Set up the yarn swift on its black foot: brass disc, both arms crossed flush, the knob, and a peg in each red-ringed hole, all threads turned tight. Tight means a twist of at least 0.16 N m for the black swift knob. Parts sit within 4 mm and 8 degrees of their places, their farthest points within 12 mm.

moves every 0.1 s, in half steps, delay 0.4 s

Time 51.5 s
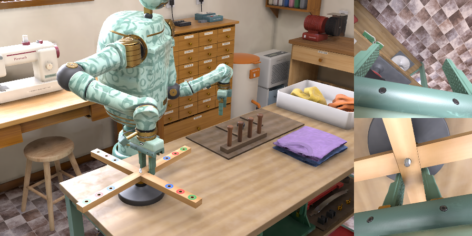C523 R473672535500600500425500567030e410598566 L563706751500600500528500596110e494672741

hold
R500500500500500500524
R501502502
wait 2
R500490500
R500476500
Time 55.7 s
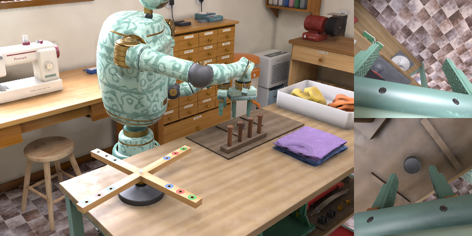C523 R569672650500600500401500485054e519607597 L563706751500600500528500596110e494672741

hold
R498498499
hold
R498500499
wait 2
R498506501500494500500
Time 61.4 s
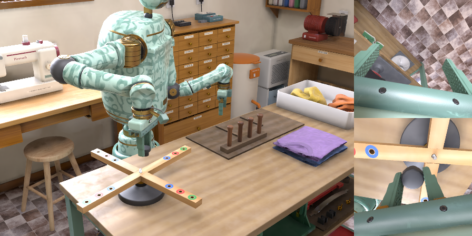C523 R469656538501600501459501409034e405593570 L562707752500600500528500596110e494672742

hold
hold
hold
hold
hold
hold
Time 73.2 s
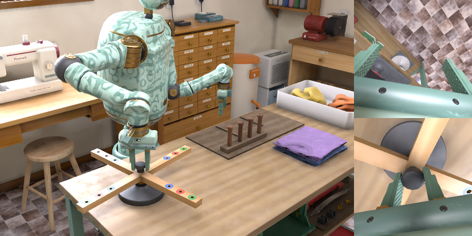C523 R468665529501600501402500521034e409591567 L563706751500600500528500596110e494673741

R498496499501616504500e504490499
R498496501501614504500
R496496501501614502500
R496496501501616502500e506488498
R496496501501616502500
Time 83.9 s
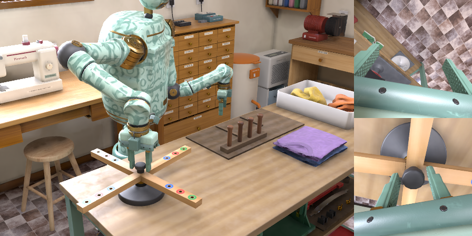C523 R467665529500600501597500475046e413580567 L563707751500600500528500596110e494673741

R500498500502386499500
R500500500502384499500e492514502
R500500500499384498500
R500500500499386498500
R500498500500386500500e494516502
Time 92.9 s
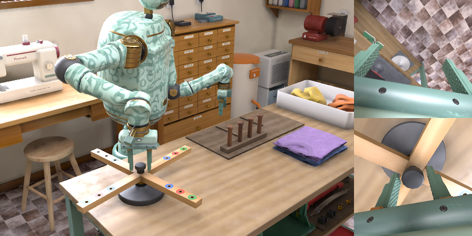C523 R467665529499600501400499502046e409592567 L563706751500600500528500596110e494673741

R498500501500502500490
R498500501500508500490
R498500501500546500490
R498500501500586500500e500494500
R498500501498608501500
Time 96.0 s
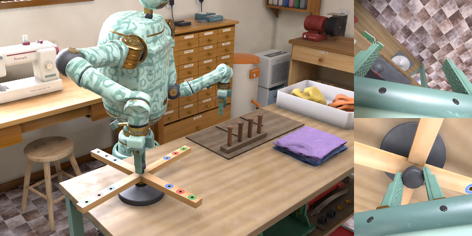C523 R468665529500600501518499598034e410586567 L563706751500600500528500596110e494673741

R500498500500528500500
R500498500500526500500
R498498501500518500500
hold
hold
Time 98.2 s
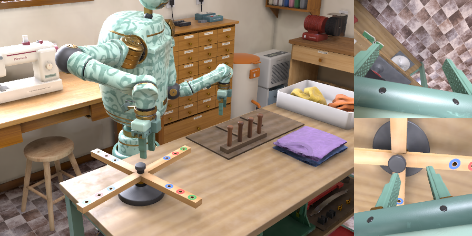C523 R475653536500600501541499591046e410583567 L563706751500600500528500596110e494673741

R585498572500490500500
R585498572500490500500
R583498572499490498500
R583500574499488498500
R583498574500488500500
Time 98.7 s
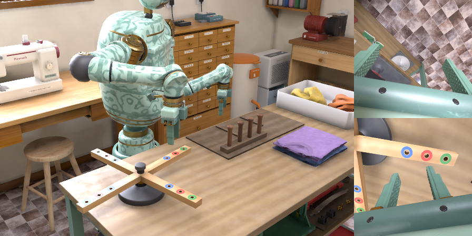C523 R497651555500600500532500595046e423588561 L563706751500600500528500596110e494672742

R583498572500490500500
R585500572499490498500
R583502574499490498500
R583502572500490500500
R582502570502490499500
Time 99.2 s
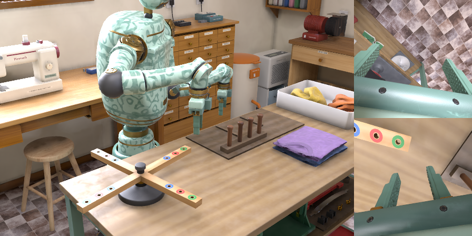C523 R518651574500600500523500597046e446600556 L563706751500600500528500596110e494672742

R577504568501490498500
R564508559499492498500
R545512541499494498500
R525510522499496498500
R508506508
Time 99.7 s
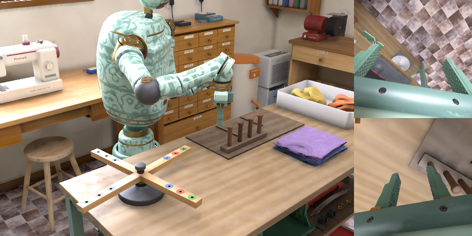C523 R540652592500600501514500599046e473609560 L563706751500600500528500596110e494672742

hold
hold
hold
R501508498
R503520497
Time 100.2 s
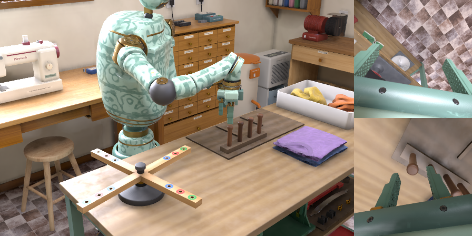C523 R549654600500600500510500599046e486611566 L563706751500600500528500596110e494672742

R503538497
R502552499
R500550500
R498540501500500500500
R498528501
R498522501
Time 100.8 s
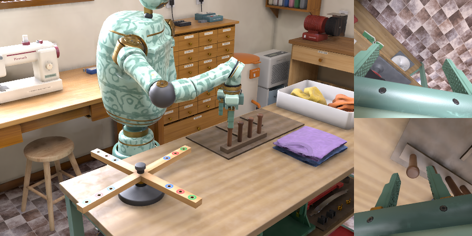C523 R549660599500600500510500599046e485614566 L563706751500600500528500596110e494672742

R500512500
hold
hold
hold
R500498500500500500460
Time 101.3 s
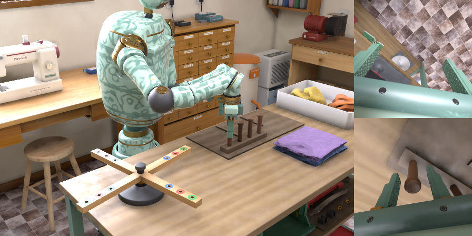C523 R549669599500600500510500599046e484619567 L563706751500600500528500596110e494672742

R500498500500500500460
R498498501500500500460
hold
R500492500
R500480500
R498460499
R495438497
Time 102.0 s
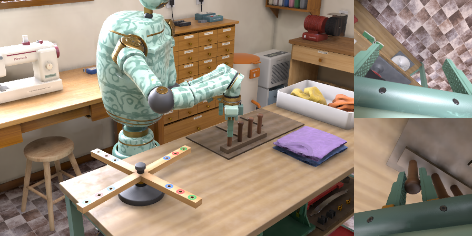C523 R549669599500600500510500599023e484620567 L563706751500600500528500596110e494672742

R485426490
R466422476
R447430459
R431444447
R421464439
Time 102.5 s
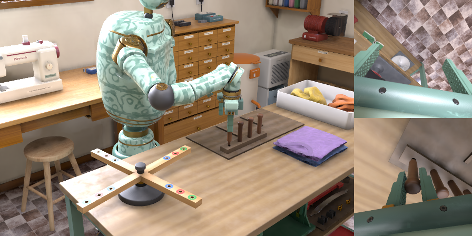C523 R549661599501600500510500599023e485615566 L563706751500600500528500596110e494672742

R416480436
R415490435
R413496435
R413500435
R415502435
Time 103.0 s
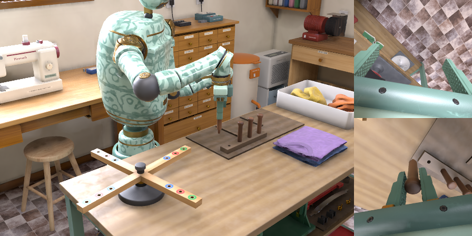C523 R535646588501600500510500599023e470604558 L563706751500600500528500596110e494672742

R418504436501502502500
R421506441
R435510452
R455512467
R476510480
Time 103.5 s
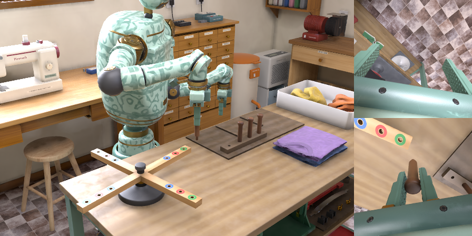C523 R513645571501600500510500599023e442597556 L563706751500600500528500596110e494672742

R490506493
hold
hold
hold
R498500501
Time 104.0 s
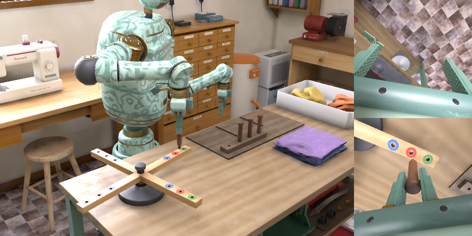C523 R499647561500600500511499599023e427590559 L563706751500600500528500596110e494672742

R496502501
R492502502
R490504503499500498500
R490504503
R493504504
R494504502
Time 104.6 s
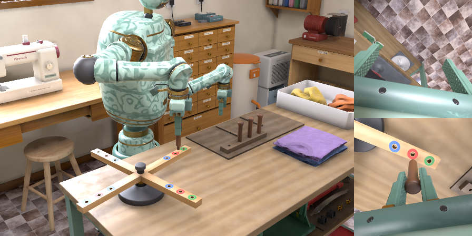C523 R499648560500600500511500599023e426590559 L563706751500600500528500596110e494672742

R494506502
R494508502499500498500
R496508501
R498508501
R501510502498500501500
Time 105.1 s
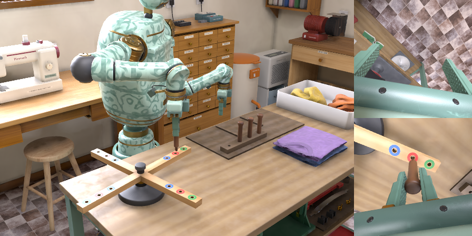C523 R497649561501600500511500599023e424589560 L563706751500600500528500596110e494672742

R501510502
R501510502499500502500
R501510502497500503500
R501510504497500503500
R501510504
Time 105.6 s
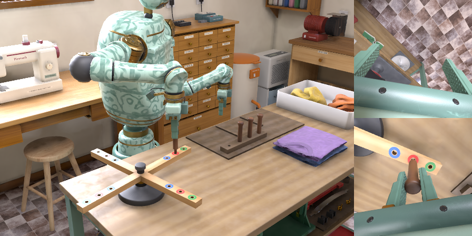C523 R496651561502600499511500599023e423588561 L563706751500600500528500596110e494672742

R501510502499500502500
R500512500
R500512500
R500514500
R501514502
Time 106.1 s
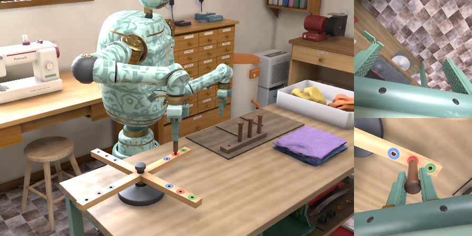C523 R496654562500600497511503599023e425589560 L563706751500600500528500596110e494672742

R501512502
R501510502
R500508500
hold
hold
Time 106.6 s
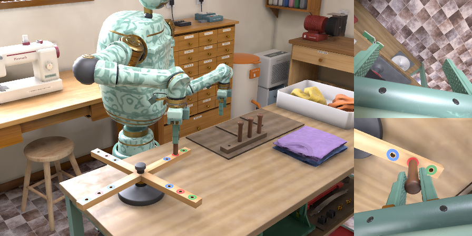C523 R496657562499600496511504599023e426590559 L563706751500600500528500596110e494672742

R500500500500500500500
hold
hold
hold
R500500500
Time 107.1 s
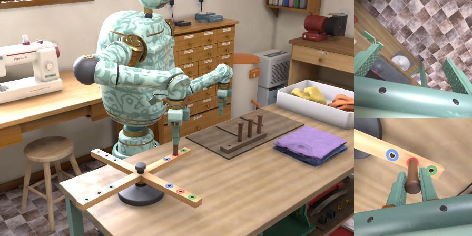C523 R497657562499600496511504599023e426590559 L563706752500600500528500596110e494672742

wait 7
R500500500500500500524
R498502501
R499506502
hold
hold
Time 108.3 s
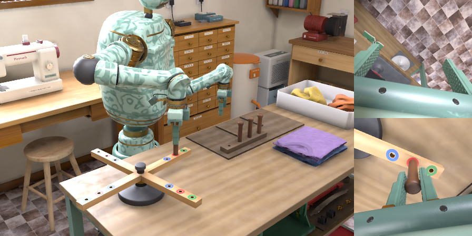C523 R497657562499600496511504599025e426590559 L563706751500600500528500596110e494672742

R500488500
R500472500
R500452500
R501438502
R511440509
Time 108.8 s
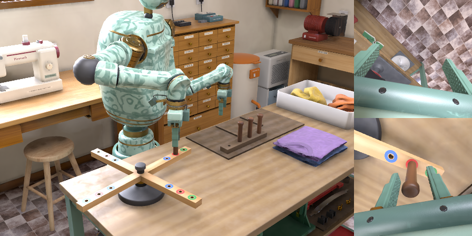C523 R497658562499600497511504599047e426590559 L563706751500600500528500596110e494672742

R529454521502500499500
R554468537
R573478552
R584486562
R587492565
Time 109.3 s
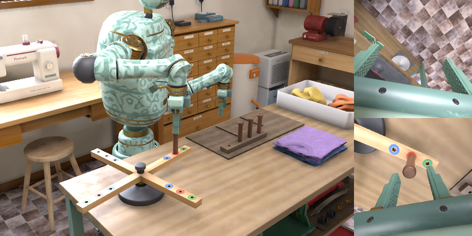C523 R498645563499600496511504599047e425589560 L563706751500600500528500596110e494672742

R587494565501500498500e615534501
R587496565
R587498565
R587502565502500499500
R587504565
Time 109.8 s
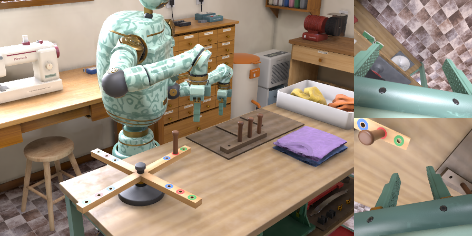C523 R518641577499600498511503599047e448600555 L563706751500600500528500596110e494672742

R586506563
R586514563501500498500
R584522562
R574538556e570538551
R563550547501500498500
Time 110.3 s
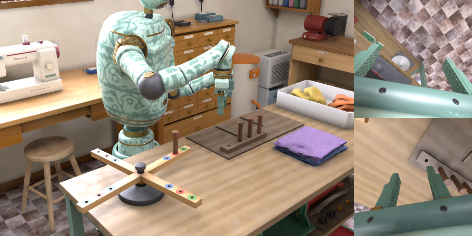C523 R540641594499600499511501599047e477604560 L563706751500600500528500596110e494673742

R539552528
R518542512501500498500
R505524503
hold
hold
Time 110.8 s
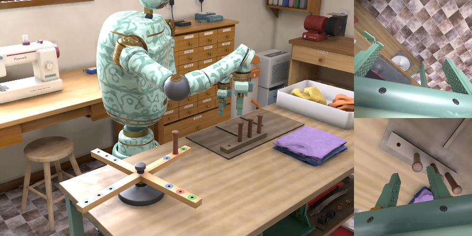C523 R560650608499600499511501599047e498611573 L563707751500600500528500596110e494673741

R498500499
hold
Re498486494
Re497464488
Re498452486
R498498501e499450488
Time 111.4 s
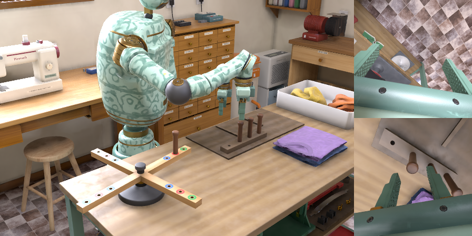C523 R561654609500600500511500599047e499615575 L563706751500600500528500596110e494673741

Re499448490
Re500446492
Re498456494
hold
hold
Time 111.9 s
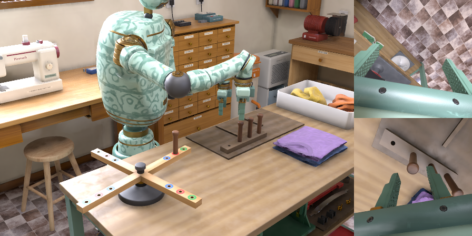C523 R561654609500600500511500599047e498607573 L563707752500600500528500596110e494672742

hold
R500500500
R500510500
R500522500
R500538500502498499500
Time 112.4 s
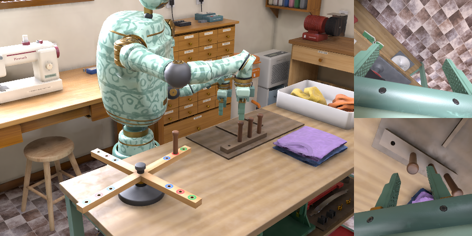C523 R561654609500600500511500599047e498598572 L563706751500600500528500596110e494672742

R500548500
R500548500
R500540500
R500530500
R498522501
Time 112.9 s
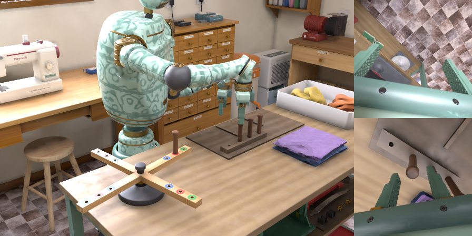C523 R561660609500600501510499599047e498601572 L563706751500600500528500596110e494672742

hold
R500502500
R500500500
hold
hold
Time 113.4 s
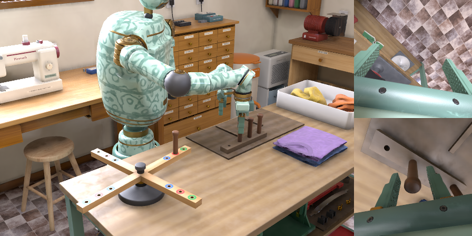C523 R561669609500600501510499599047e498607572 L563706751500600500528500596110e494672742

hold
R498498501500500500460
R498498501500500500460
R500498500500500500474
hold
R500490500
R498476501
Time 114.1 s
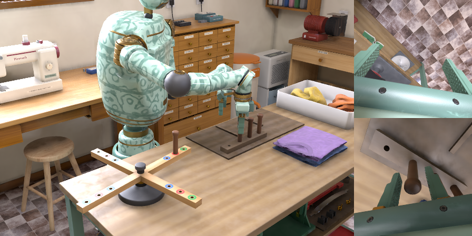C523 R561669609500600501510499599026e498607572 L563706751500600500528500596110e494672742

R497452497
R493428491
R484418473
R471422448
R458438425501502502500
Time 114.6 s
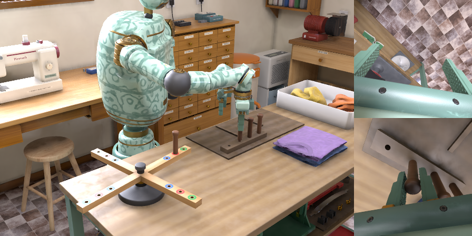C523 R561666609500600501510499599023e498606572 L563706751500600500528500596110e494672742

R450456410
R445472401
R442484398
R442492398
R442496398
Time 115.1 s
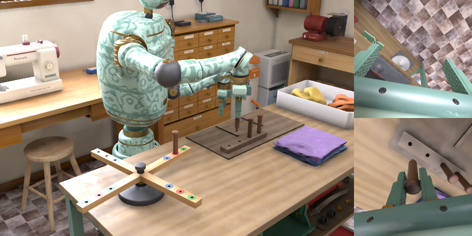C523 R555648597500600501511499599023e490596566 L563706751500600500528500596110e494672742

R442498398
R442500398
R442500398
R442500398
R442500398
